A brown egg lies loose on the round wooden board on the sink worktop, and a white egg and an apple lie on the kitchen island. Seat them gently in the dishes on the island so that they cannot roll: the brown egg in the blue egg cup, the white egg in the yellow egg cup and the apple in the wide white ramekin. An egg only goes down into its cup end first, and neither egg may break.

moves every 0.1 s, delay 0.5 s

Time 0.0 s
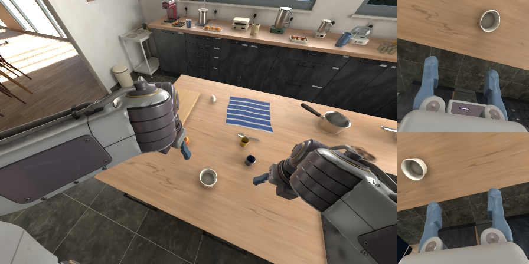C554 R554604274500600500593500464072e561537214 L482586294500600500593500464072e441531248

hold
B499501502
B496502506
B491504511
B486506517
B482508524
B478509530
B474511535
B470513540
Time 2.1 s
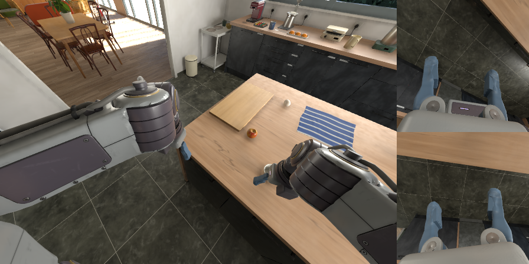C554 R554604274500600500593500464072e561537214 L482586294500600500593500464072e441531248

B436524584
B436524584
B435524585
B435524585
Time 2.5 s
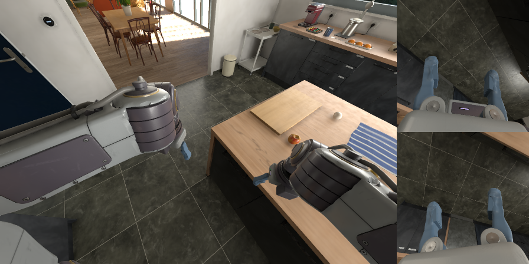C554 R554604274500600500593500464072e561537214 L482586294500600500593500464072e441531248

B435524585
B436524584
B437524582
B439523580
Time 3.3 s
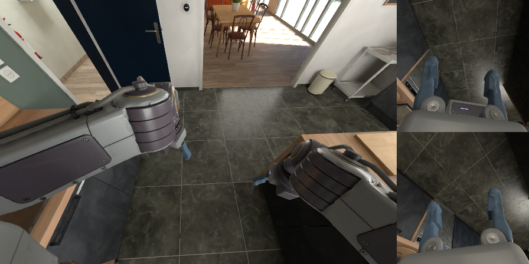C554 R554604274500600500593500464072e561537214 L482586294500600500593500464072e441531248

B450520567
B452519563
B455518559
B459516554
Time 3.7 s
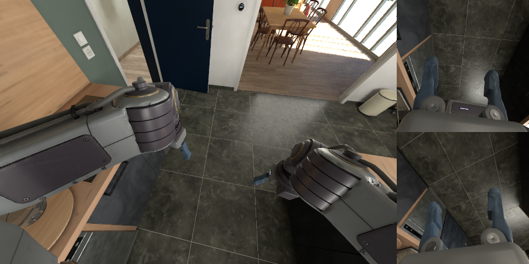C554 R554604274500600500593500464072e561537214 L482586294500600500593500464072e441531248

B463515549
B467514544
B471513540
B475511534
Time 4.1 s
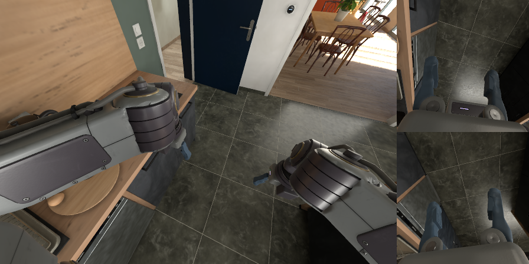C554 R554604274500600500593500464072e561537214 L482586294500600500593500464072e441531248

B478509529
B483507523
B487506517
B492504511
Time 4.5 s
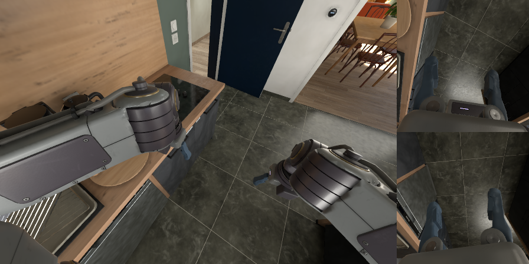C554 R554604274500600500593500464072e561537214 L482586294500600500593500464072e441531248

B496502505
hold
hold
hold
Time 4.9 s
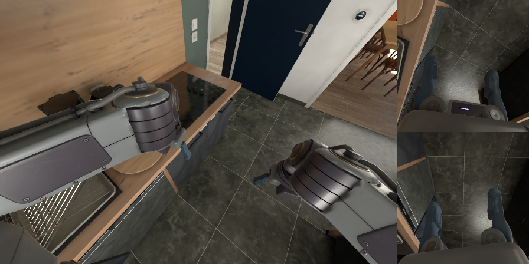C554 R554604274500600500593500464072e561537214 L482586294500600500593500464072e441531248

hold
L490508504501494500500
L479516509502487499500
L469523512502482499500
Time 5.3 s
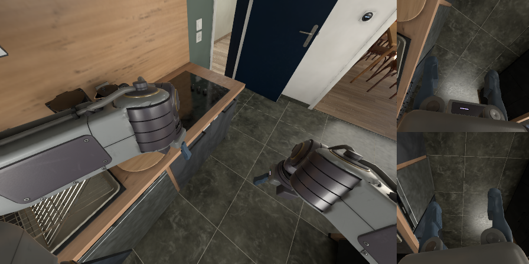C554 R554604274500600500593500464072e561537214 L482586294500600500593500464072e441531248

L464526514503479500500
L463528515503478500500
L462528515503477500500
L462528515503477500500
L462528515504477501500
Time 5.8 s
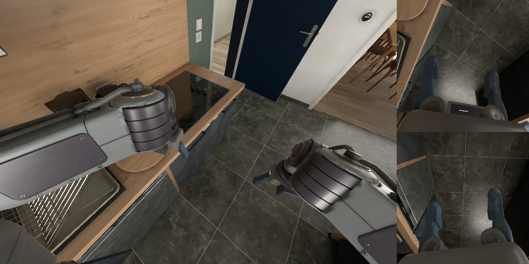C554 R554604274500600500593500464072e561537214 L479589295500600501595500470072e438531250

L462528515504478501500
L462528515504478501500
L462528515503478501500
L461528515503477501500
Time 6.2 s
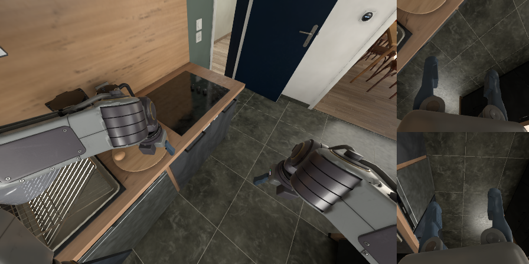C554 R554604274500600500593500464072e561537214 L464600301500600505600500500072e424536256

L461527515503477502500
L461527515503478502500
L462528515503478502500
L462528515503478502500
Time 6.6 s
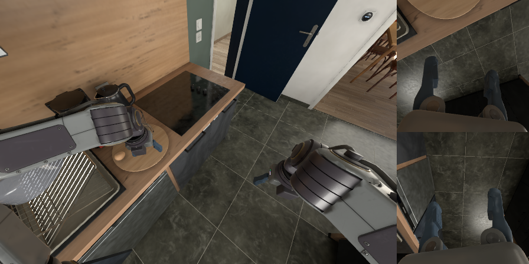C554 R554604274500600500593500464072e561537214 L452609306498600509597500524072e417540258

L461528515503477503500
L461528515503477503500
L461528515503477503500
L461527515503478503500
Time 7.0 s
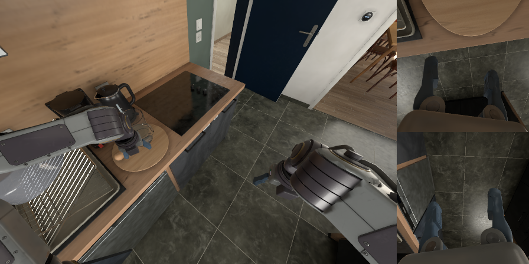C554 R554604274500600500593500464072e561537214 L437620312493599510585500553072e410547262

L461527515503478504500
L461527515502478504500
L462527515502478503500
L463526515502478503500
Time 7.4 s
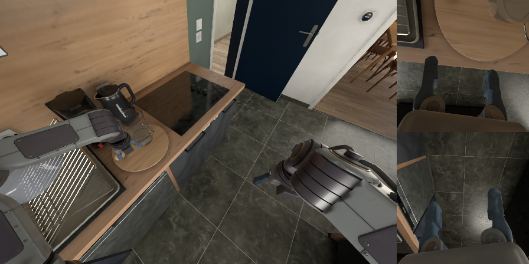C554 R554604274500600500593500464072e561537214 L423630317488599511566500575072e406553266

L468523513502481503500
L474519511501484503500
L483512507501490502500
hold
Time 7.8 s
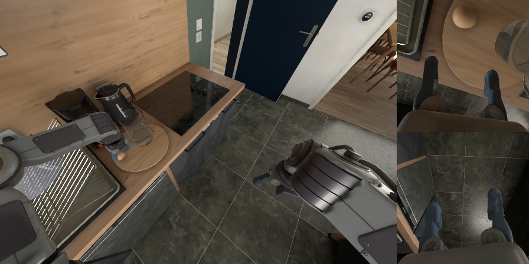C554 R554604274500600500593500464072e561537214 L411639322482598509547500589072e406558269

hold
hold
hold
hold
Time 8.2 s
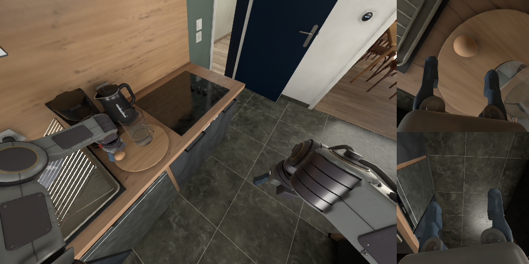C554 R554604274500600500593500464072e561537214 L398649326476597504521501598072e407566275

hold
L501499501
hold
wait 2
L498513501
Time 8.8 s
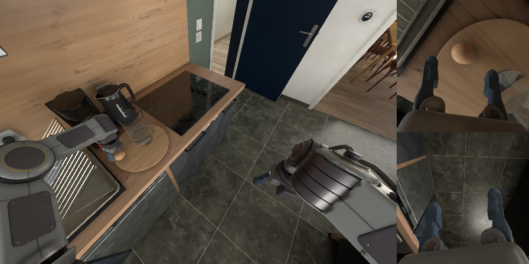C554 R554604274500600500593500464072e561537214 L397649327476597505519500598072e407566275

L495525501
L493534501
L492535502
L492530503
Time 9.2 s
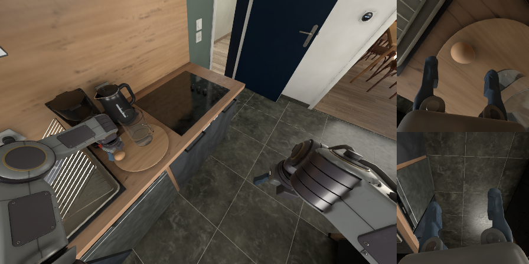C554 R554604274500600500593500464072e561537214 L397649327476597505519500598072e408566275

L494524502
L496514501
hold
hold
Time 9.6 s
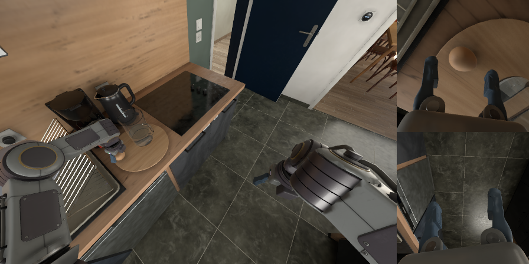C554 R554604274500600500593500464072e561537214 L395659328476597504519500598072e408572278

L500500500500500500477
hold
hold
hold
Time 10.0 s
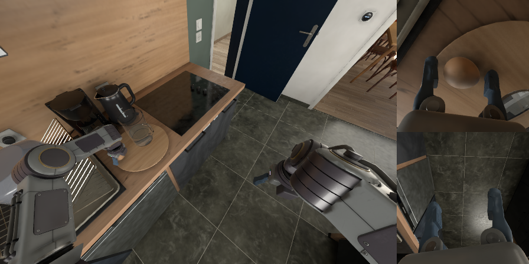C554 R554604274500600500593500464072e561537214 L394665329476597505519500598072e409576279

hold
hold
hold
L500500500500500500496
hold
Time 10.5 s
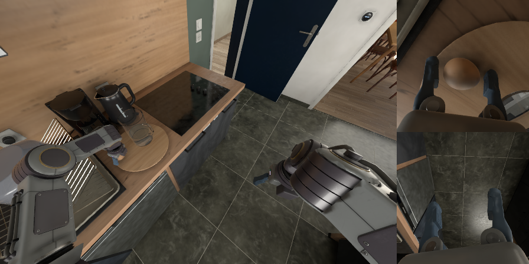C554 R554604274500600500593500464072e561537214 L394665329476597505519500598063e409576279

hold
hold
hold
L507496499500505500500
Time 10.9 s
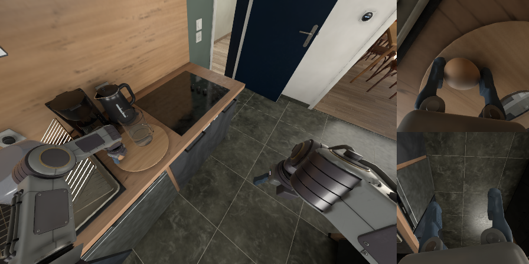C554 R554604274500600500593500464072e561537214 L394665329476597505519500598051e409576279

L516493497500510500500
L525493496500516500500
L531496494500519500500e498490496
L532499494500522500500
L529500494500522499500
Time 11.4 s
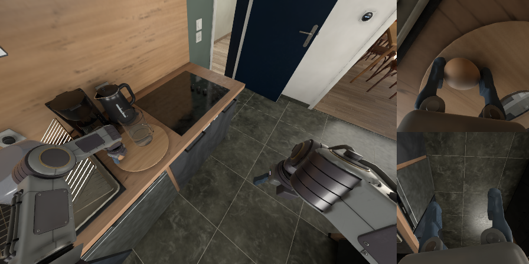C554 R554604274500600500593500464072e561537214 L394665328476597505521500598051e408576279

L524500496500523499500
L520500497500522499500
L518500497500522500500
L517500497499522500500
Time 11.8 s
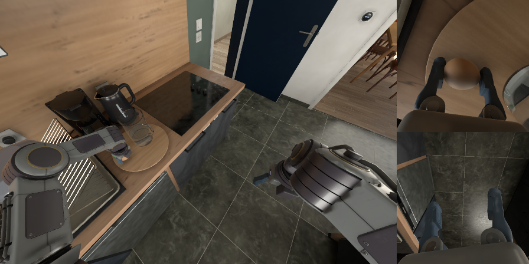C554 R554604274500600500593500464072e561537214 L404663327477597511542500591051e408572277

L516500497500523500500
L516500497500523500500
L516499497500522500500
L515499498500522500500
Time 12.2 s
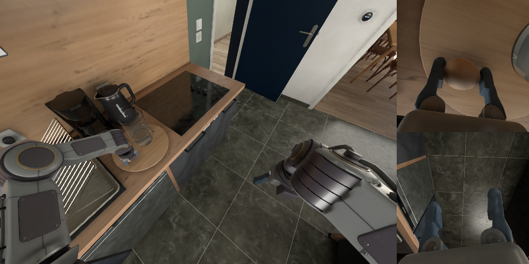C554 R554604274500600500593500464072e561537214 L412664325481597516565500576051e408569277

L514500498500520500500
L512501498500517499500
L509504498499512500500
L505507499499507500500
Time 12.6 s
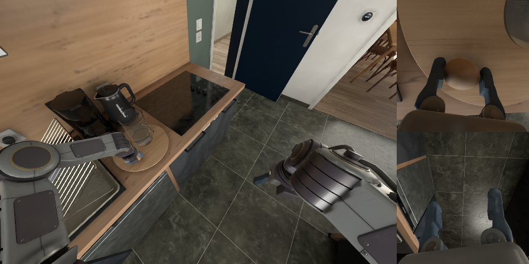C554 R554604274500600500593500464072e561537214 L418664324486597521584500555051e408567276

L502506499500504500500
L501503500
hold
hold
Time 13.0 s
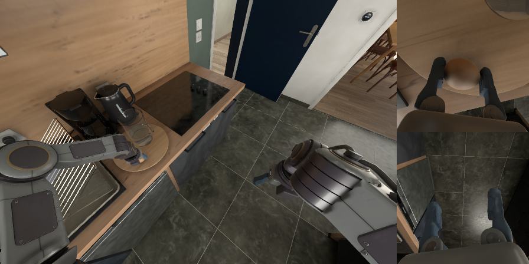C554 R554604274500600500593500464072e561537214 L422664323491597523594500535051e408566276

L500500500500500500514
hold
hold
hold
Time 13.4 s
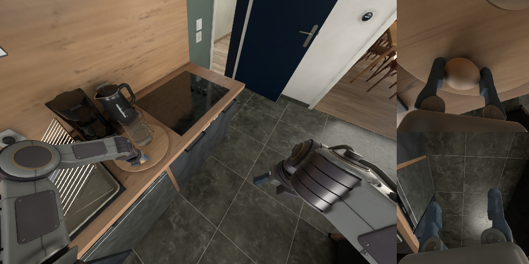C554 R554604274500600500593500464072e561537214 L423665323492597524595500532051e409567276

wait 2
L500492500500499500507
L500477500
L499468500498496499500
L498470500496491498500
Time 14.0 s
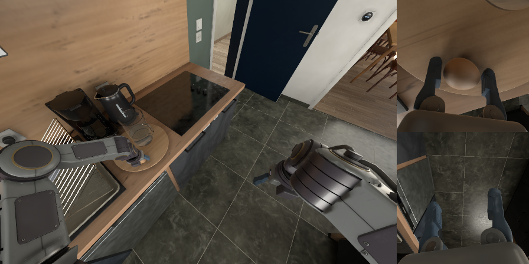C554 R554604274500600500593500464072e561537214 L423665323492597524595500532065e409567276

L498479499494486497500
L498488499493482497500
L498494499492481496500
L498496499492481496500
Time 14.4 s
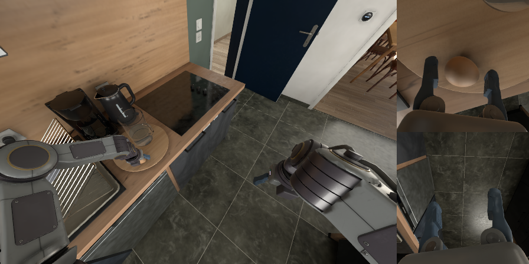C554 R554604274500600500593500464072e561537214 L423661323492597523595500533072e408563274

L497497499493481495500
L498497499493481495500
L498497499493480494500
L498496499494480494500
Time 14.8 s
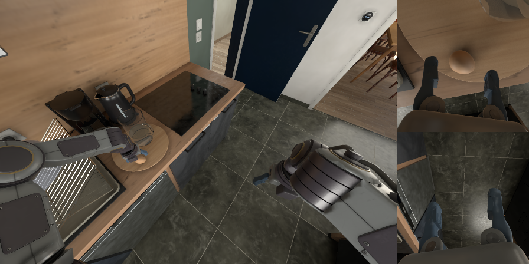C554 R554604274500600500593500464072e561537214 L422654323492599515587499549072e408562273

L498497499494481494500
L498497499495481493500
L498497500495481493500
L498496500496481493500
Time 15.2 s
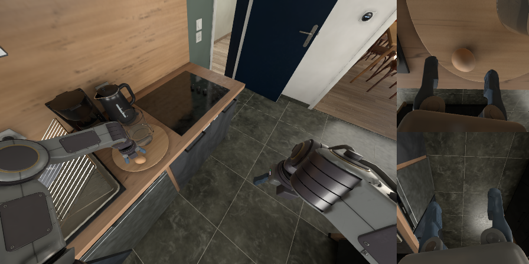C554 R554604274500600500593500464072e561537214 L421652323496600505573500568072e409563274

L498496500496481492500
L498497500496481492500
L498497500497481492500
L499497500498481492500
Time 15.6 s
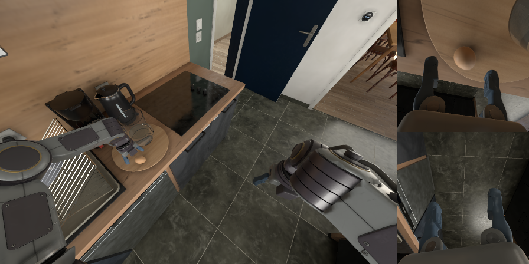C554 R554604274500600500593500464072e561537214 L421651322504600498555500584072e407565274

L499496500498481492500
L498496500498481492500
L498497501499483492500
L499497501500485493500
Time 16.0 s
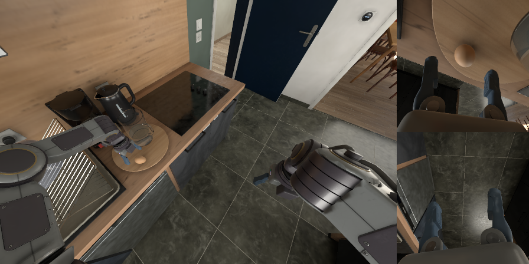C554 R554604274500600500593500464072e561537214 L420650322515599495533500594072e403567273

L499498501500489495500
hold
L500500500
hold
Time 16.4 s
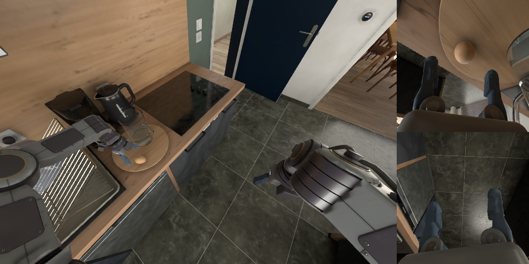C554 R554604274500600500593500464072e561537214 L419648322525597497510500599072e398570270

hold
hold
L503513500500499500491
L506526500
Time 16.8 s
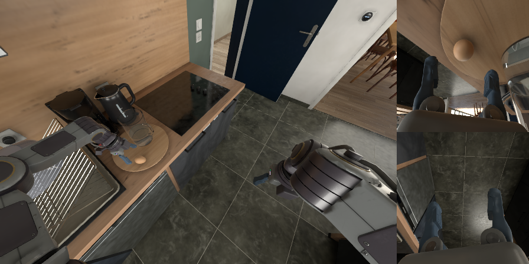C554 R554604274500600500593500464072e561537214 L419648323531595500498500600072e395571268

L508536499500498500500
L508537500
L506533500
L505526500
L503515500
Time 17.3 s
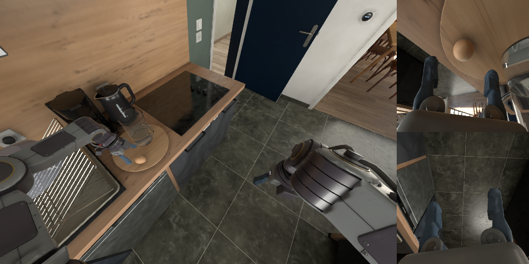C554 R554604274500600500593500464072e561537214 L420650323531595500497500600071e395573269

hold
L500502500
L500501500500500500474
hold
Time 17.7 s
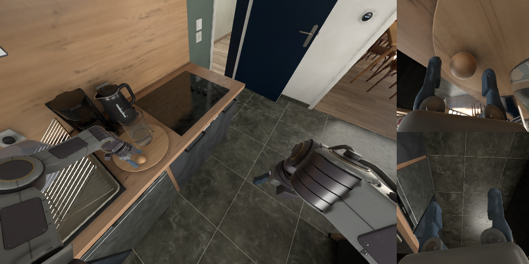C554 R554604274500600500593500464072e561537214 L422663323531595501496501600063e397578272

hold
hold
hold
hold
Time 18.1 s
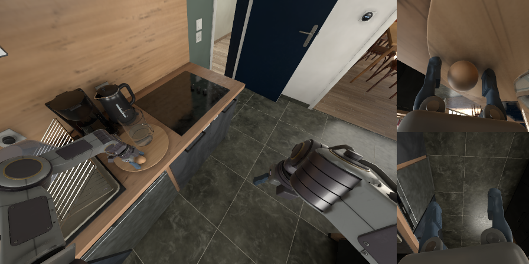C554 R554604274500600500593500464072e561537214 L423665323531595501496500600063e397579273

hold
hold
L500486500
L500471500500500501500
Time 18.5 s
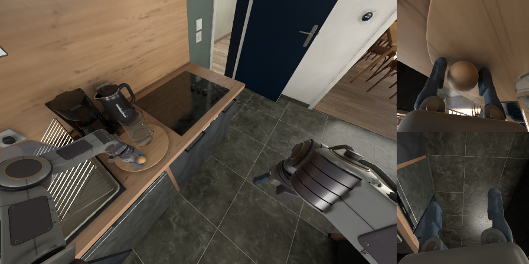C554 R554604274500600500593500464072e561537214 L423666323531595501496500600040e397579273

L499460501500500505500
L498458500500500511500
L498464500499500516500e514476502
L497471500499500520500
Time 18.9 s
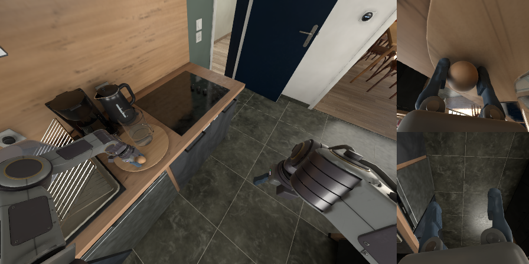C554 R554604274500600500593500464072e561537214 L423665322531595501496500600039e397578272

L498477500499500522500
L500479498499501522500
L506480493499502522500
L512481488499504522500
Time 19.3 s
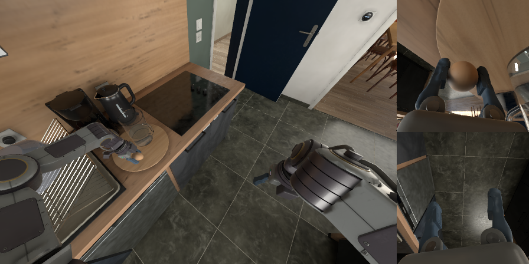C554 R554604274500600500593500464072e561537214 L422652322523597501496500600039e398570271

L523482480500507521500
L532484474500510519500e538474500
L539486468501512517500e540475498
L541489466501512515500e544475495
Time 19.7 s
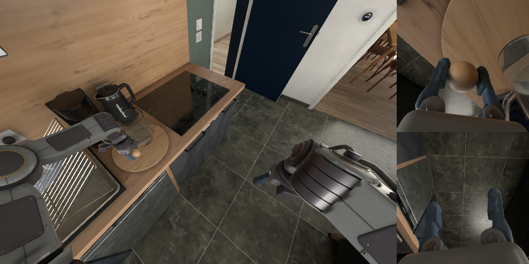C554 R554604274500600500593500464072e561537214 L422644322498600500496500600039e407563273

L539491467501512512500e543478493
L534493472500510510500e539483493
L522495481500506506500
L511498491
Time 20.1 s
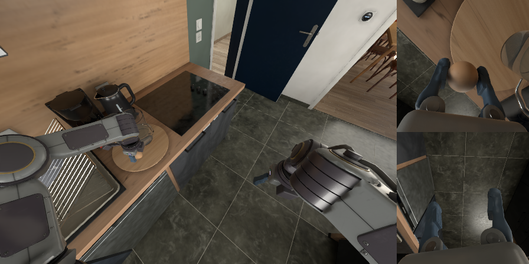C554 R554604274500600500593500464072e561537214 L431638315473596502506499600039e420554274

hold
hold
hold
B501500499
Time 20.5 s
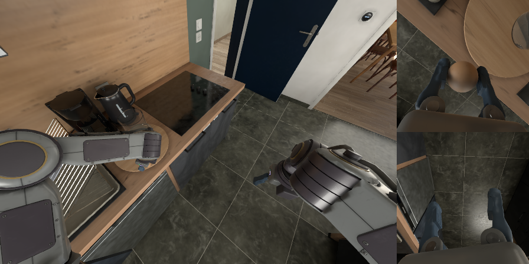C554 R554604274500600500593500464072e561537214 L442635305461592508518499598039e431548272

B502499496
B504498491
B506496487
B509495482
B511494478
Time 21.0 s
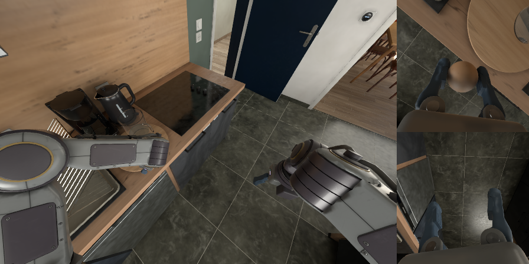C554 R554604274500600500593500464072e561537214 L445634303459591509521500598039e434548271

B513493473
B515492469
B518490465
B520489461
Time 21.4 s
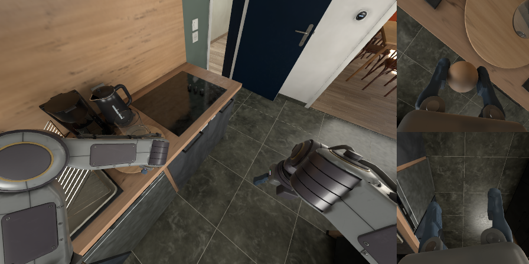C554 R554604274500600500593500464072e561537214 L445634303459591509521500598039e435548272

B521488456
B522487452
B524486449
B526485446
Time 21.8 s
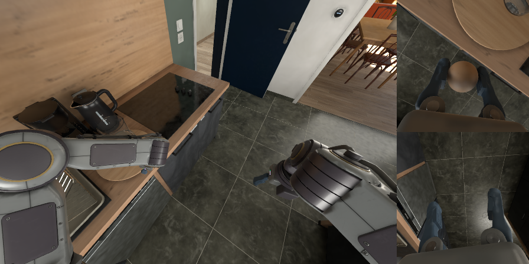C554 R554604274500600500593500464072e562537214 L445634303459591509521500598039e436548273

B528484442
B530482438
B531481435
B532481433
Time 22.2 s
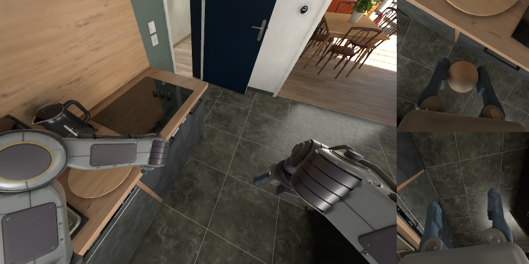C554 R554604274500600500593500464072e562537214 L445634303459591509520500598039e437548273

L500500499 B533480430
B535479427
B536478425
B537478423
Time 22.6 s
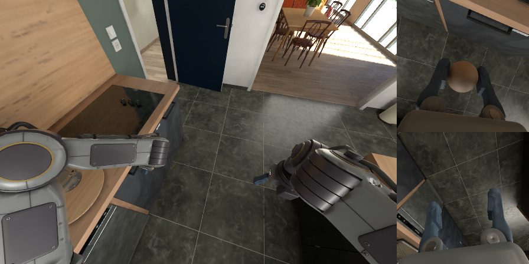C554 R554604274500600500593500464072e563537213 L445634303459591509520500598039e438548274

B538477421
B538476419
B539476417
B539476416
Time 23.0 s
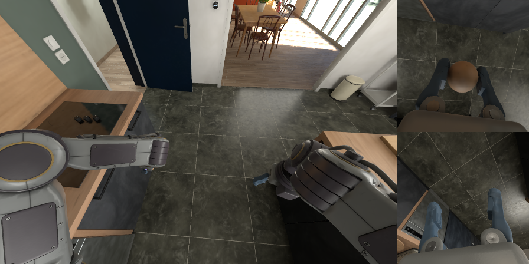C554 R554604274500600500593500464072e563537213 L445634303459591509520500598039e438548274

B540475415
B541475414
B541475414
B541474414
